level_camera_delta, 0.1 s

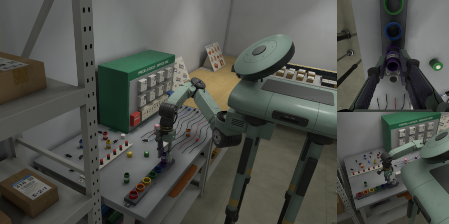R 39 768 1098, 0 100 0, -88 0 48, 25. Base. Camera 857, 3 43 90, 100 -8 0

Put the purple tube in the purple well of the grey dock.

R499505500500500500496 B500500500
